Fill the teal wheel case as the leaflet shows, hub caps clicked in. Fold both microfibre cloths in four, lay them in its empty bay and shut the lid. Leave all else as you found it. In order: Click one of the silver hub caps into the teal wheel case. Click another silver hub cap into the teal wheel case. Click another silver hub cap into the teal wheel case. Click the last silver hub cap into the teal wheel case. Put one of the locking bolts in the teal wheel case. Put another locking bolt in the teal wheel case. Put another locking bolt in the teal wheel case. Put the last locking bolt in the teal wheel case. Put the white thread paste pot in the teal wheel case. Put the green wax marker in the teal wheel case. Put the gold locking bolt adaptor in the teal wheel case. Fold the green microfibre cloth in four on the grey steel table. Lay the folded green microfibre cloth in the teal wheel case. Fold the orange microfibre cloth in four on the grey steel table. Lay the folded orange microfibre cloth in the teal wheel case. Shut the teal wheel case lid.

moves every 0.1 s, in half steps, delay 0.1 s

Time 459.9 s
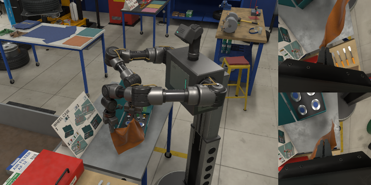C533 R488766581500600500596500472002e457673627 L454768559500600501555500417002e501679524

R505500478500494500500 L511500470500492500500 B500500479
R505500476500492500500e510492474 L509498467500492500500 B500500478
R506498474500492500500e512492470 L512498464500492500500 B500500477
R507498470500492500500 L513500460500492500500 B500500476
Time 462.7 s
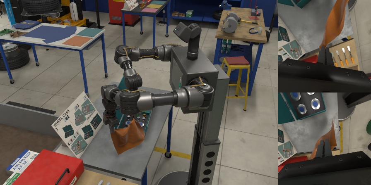C533 R489766580500600500596500473002e472673633 L455768557500600500556500417002e487679510

hold
hold
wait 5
R493502502 L493500502
R482502506 L484502506e496492516
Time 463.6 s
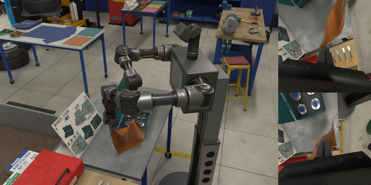C533 R489766580500600500596500473002e472673633 L455768557500600500556500417002e487679510

R472504512 L473502510e494482532
R466506514 L464502514
R463508516 L463502516
R461506515 L464502514
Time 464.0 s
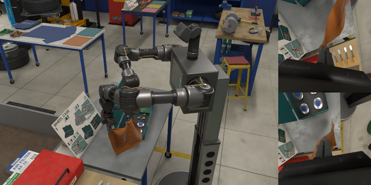C533 R484767582500600500596500473002e471674636 L450769559500600500556500417002e486677515

R464508514 L464504512
R464506512 L464504514
R464508514500502502500 L464504514
R466510514 L466506514
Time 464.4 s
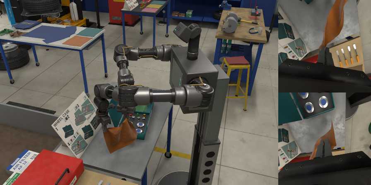C533 R476769584501600500596500473002e470674639 L442769562500600500556500417002e485679524

R475518510 L475516508
R487528501 L487526503
R502532490 L500532490
R511530480 L511530482
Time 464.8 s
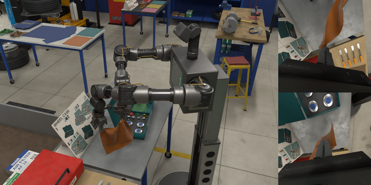C533 R470773587500600500596500472002e469677641 L437773564500600500556500417002e484682531

R513528479 L514528477
R515524479 L513524481
R512518486 L512518486
R508514492e503504486 L508512492
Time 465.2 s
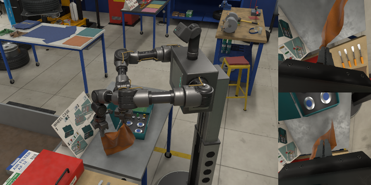C533 R473779582500600500596500472002e470682637 L439779560500600500556500417002e484685526

R503506495 L503506495
hold
R500500500
hold
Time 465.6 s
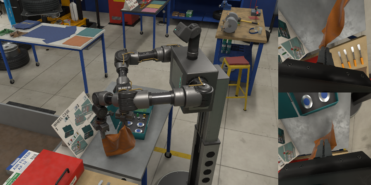C533 R474780581500600500596500472002e470683635 L440780559500600500556500417002e485686524

hold
hold
hold
hold
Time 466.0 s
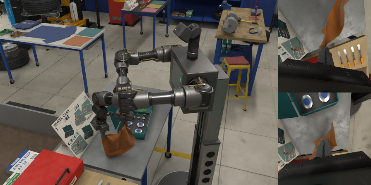C533 R474780581500600500596500472002e470683635 L440780558500600500556500417002e485686524

hold
hold
L501500502
hold
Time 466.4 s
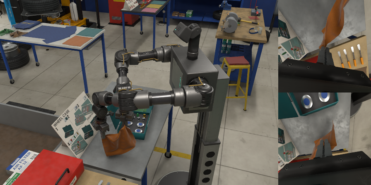C533 R474780581500600500596500472002e470683635 L440780558500600500556500417002e485686524

hold
hold
hold
hold
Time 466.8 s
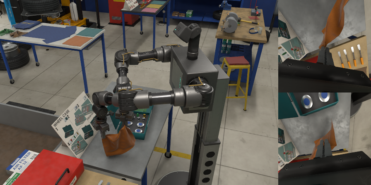C533 R474780581500600500596500472002e470683635 L440780559500600500556500417002e485686524

R503508497 L503502497
R505518495 L504506493
R508528492 L507510489
R509534488 L509512488500498500500
